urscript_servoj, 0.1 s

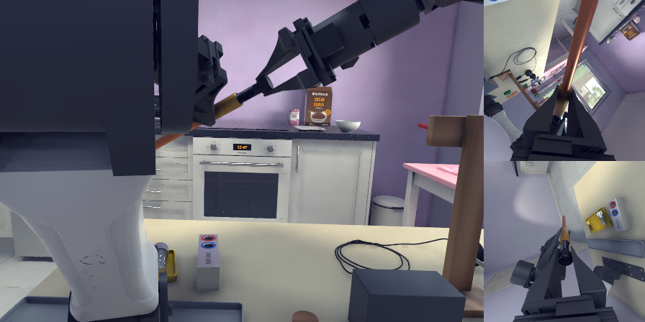R joints 66 8 82 29 86 -96, 296 165 310, 28 83 -48, -9 -48 -87, 23. L joints -15 -40 122 50 36 -90, 320 255 261, 63 -66 -40, 64 17 75, 21. Camera -198 197 288, 98 0 -19, 1 -100 3
servoj([1.1590, 0.1414, 1.4308, 0.5058, 1.4945, -1.6758]) # right
rq_move(178) # right
servoj([-0.2613, -0.7042, 2.1281, 0.8802, 0.6353, -1.5760]) # left
rq_move(183) # left

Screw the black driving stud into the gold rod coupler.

servoj([1.1573, 0.1816, 1.3262, 0.5736, 1.4935, -1.2978]) # right
rq_move(212) # right
servoj([-0.2613, -0.7042, 2.1281, 0.8802, 0.6259, -1.5605]) # left
rq_move(217) # left
